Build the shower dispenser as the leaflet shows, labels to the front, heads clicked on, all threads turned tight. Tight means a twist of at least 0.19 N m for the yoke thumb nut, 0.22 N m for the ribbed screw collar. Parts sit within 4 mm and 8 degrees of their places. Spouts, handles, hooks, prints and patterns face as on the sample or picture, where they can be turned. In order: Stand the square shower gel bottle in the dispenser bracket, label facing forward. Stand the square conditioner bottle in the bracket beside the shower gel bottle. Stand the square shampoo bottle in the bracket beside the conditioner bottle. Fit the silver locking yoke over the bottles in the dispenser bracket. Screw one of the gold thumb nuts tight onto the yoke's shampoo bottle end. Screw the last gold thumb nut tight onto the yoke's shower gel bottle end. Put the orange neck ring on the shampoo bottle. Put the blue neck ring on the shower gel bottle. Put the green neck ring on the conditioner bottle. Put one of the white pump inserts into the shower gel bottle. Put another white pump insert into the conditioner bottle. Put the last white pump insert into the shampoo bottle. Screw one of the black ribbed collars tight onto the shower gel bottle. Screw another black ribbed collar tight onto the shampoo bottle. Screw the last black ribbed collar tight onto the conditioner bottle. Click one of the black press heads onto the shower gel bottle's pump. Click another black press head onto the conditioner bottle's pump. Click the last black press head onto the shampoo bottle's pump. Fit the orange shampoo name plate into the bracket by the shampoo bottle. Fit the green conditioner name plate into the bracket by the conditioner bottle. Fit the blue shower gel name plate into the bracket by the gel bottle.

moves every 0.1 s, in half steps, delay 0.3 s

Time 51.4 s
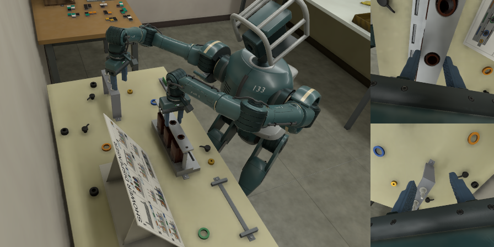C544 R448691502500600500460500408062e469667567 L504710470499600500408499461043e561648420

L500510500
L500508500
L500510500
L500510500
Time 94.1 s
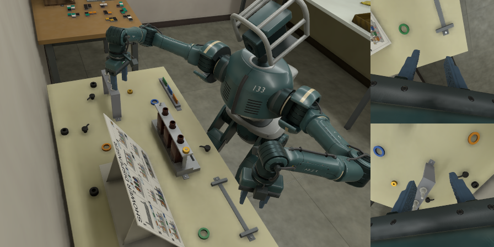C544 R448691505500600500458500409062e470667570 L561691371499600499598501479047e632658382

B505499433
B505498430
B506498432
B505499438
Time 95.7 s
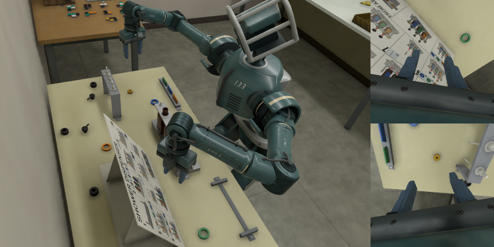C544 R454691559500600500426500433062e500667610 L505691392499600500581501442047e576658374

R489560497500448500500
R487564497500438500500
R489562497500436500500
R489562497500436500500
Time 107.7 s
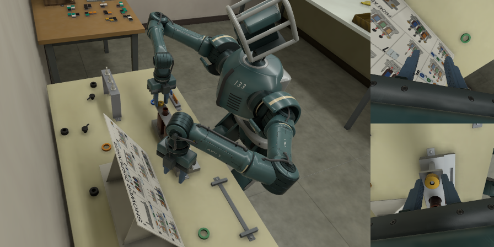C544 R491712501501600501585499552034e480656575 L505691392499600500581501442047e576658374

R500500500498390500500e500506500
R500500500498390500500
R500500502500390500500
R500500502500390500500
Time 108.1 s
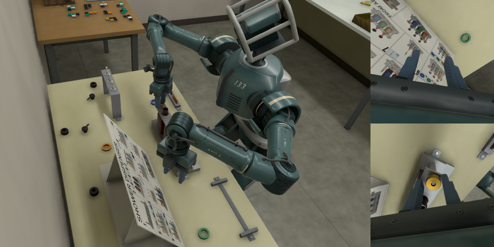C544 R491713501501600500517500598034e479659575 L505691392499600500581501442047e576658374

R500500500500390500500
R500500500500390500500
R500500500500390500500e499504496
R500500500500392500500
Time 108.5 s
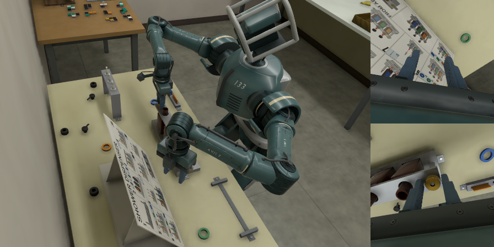C544 R491712501501600500440500580034e479662575 L505691392499600500581501442047e576658374

R500498500498392500500
R500500500500392500500
R500500500500390500500
R500500500500390500500e500504498
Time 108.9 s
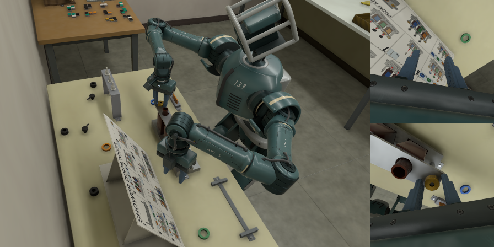C544 R491712501501600500402501522034e479663575 L505691392499600500581501442047e576658374

R500500502500390500500
R500500500500392500500
R500500500500390500500
R500500500500390500500
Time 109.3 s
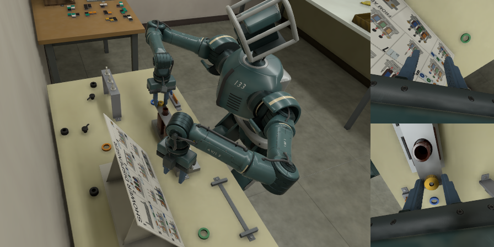C544 R491712501501600500423501436034e478665575 L505691392499600500581501442047e576658374

R500500500500390500500e500504498
R500500500500392500500
R500500500500390500500
R500500500500390500500
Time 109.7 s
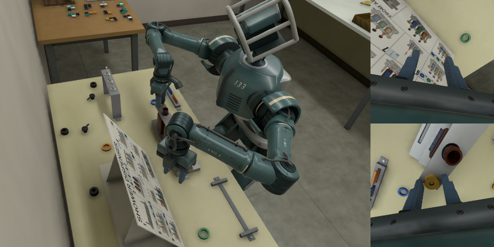C544 R491712501501600500484500401034e478667575 L505691392499600500581501442047e576658374

R500500500500392500500
R500500502500390500500e500502502
R500500502500392500500
R500500500500394500500
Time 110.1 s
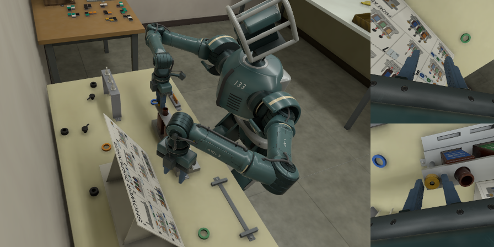C544 R491712501500600500560500420034e478669574 L505691392499600500581501442047e576658374

R500500500500426500500
R500500500500470500500
hold
hold
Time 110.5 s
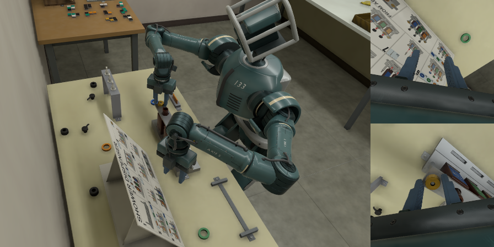C544 R491712502501600500599499485034e478670574 L505691392499600500581501442047e576658374

R500500500500502500466
hold
hold
hold
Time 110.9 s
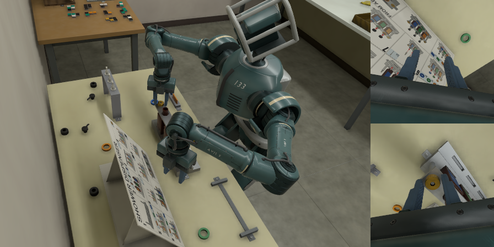C544 R491712502501600500600499491033e478671574 L505691392499600500581501442047e576658374

R500500500500502500500
R500500500500536500500
R500500500500580500500
R500500500500604500500e502486500
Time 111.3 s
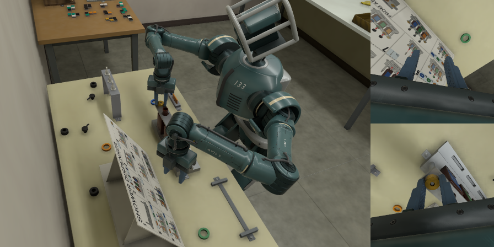C544 R491712502501600500600499491026e478671574 L505691392499600500581501442047e576658374

R498500500502610500500
R498500500500608500500
R498500500500610500500
R498500500500610500500
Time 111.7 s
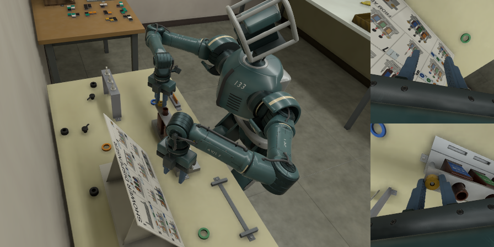C544 R491712502501600500564500423026e478669575 L505691392499600500581501442047e576658374

R498500500500608500500
R498500500500610500500e502486500
R498500500500610500500
R498500500500610500500
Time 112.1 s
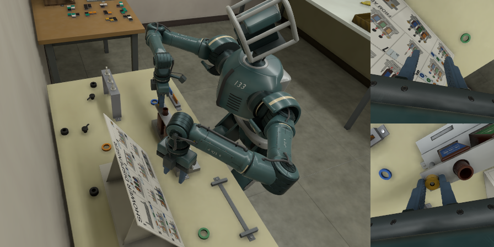C544 R491712501501600500498500400026e478668575 L505691392499600500581501442047e576658374

R498500500500608500500
R498500500500610500500e502486501
R498500500500612500500
R498500500500612500500
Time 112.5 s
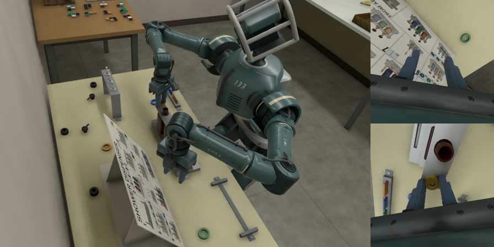C544 R491712501500600500427500432026e478666575 L505691392499600500581501442047e576658374

R498500500500608500500
R498500500500608500500
R498500500500610500500e502486501
R498500500500610500500
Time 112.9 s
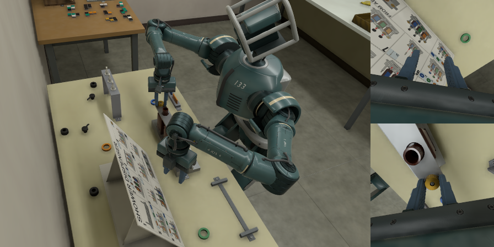C544 R491712501500600500400500507026e479663575 L505691392499600500581501442047e576658374

R500500500498610500500
R500500500498608500500
R500500500500610500500
R500500500500610500500e502486501
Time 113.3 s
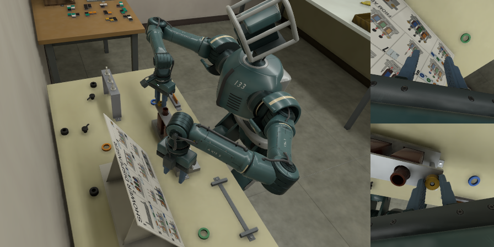C544 R491712501500600500445500584026e479661576 L505691392499600500581501442047e576658374

R500500500498610500500
R500500500498610500500
R500500500498608500500
R500500500498608500500e504484501
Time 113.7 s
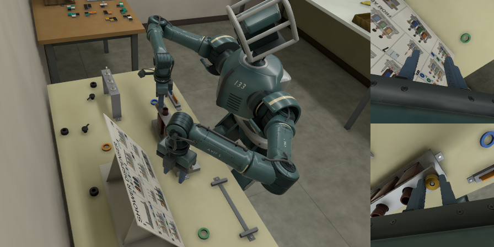C544 R491712502500600501513499599026e479659576 L505691392499600500581501442047e576658374

R500500500498608500500
R500500498498572500500
R500500498498530500500
hold
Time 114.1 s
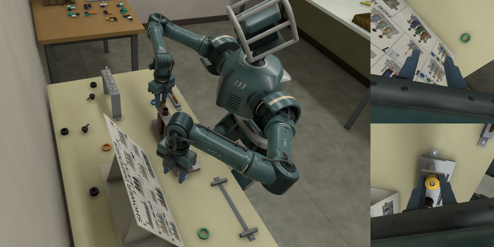C544 R491713502500600501581499559026e480656576 L505691392499600500581501442047e576658374

hold
R500500498498500500510
R500500498498500500508
hold
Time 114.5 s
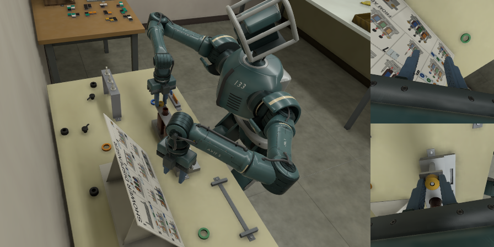C544 R491713502501600501588499548026e480656576 L505691392499600500581501442047e576658374

hold
R500500502500496500500
R500500502500462500500
R500500500500420500500
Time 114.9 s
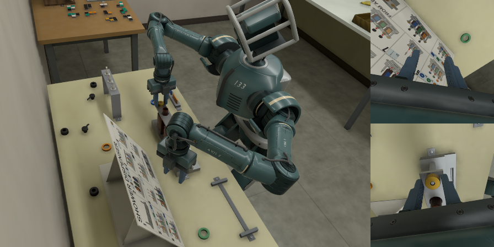C544 R491712501500600500588500548034e480656576 L505691392499600500581501442047e576658374

R500500500500396500500
R498500500500392500500
R500500500500392500500e498508500
R500500500500392500500
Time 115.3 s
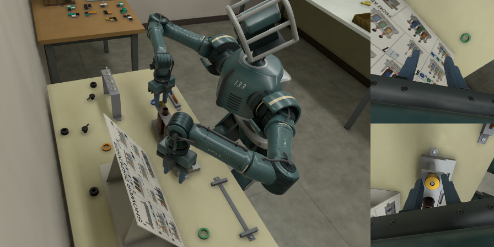C544 R491712501501600500555500584034e480658576 L505691392499600500581501442047e576658374

R500500500500390502500
R500502500500392502500
R500502500500390500500e500504498
R500500500500392500500
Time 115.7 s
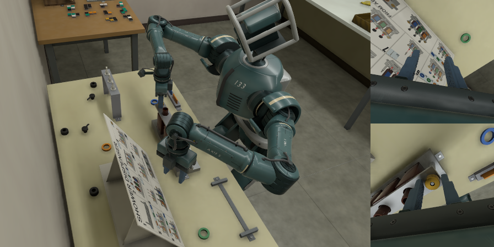C544 R491712501500600500477500597034e479660576 L505691392499600500581501442047e576658374

R500498500500392500500
R500500500500390500500
R500500500500390500500
R500500500500392500500
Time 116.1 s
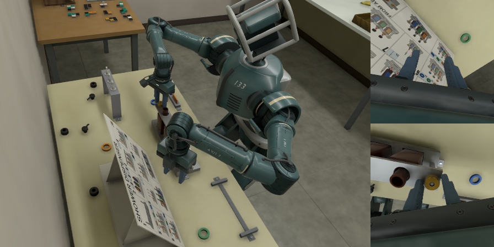C544 R491712501500600500414500551034e479662576 L505691392499600500581501442047e576658374

R500500500500390500500e500504498
R500500500500390500500
R500500500500392500500
R500500500500390500500
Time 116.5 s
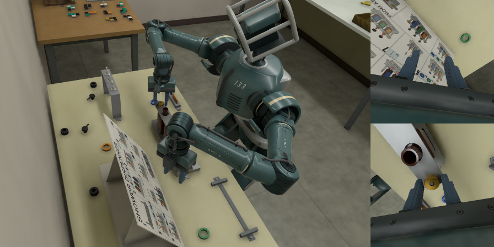C544 R491712501501600500407501462034e479664575 L505691392499600500581501442047e576658374

R500500500500392500500
R500500500500390500500e500502498
R500502500500390500500
R500500500500390500500
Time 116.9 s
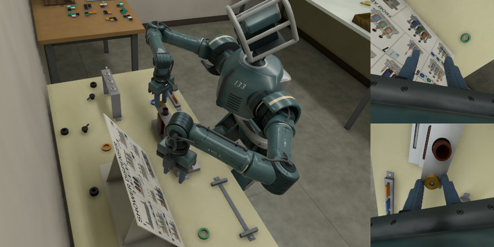C544 R491712501501600500464500407034e478667575 L505691392499600500581501442047e576658374

R500500502500392500500
R500500500500392500500
R500500500500390500500
R500500500500390500500e500504498
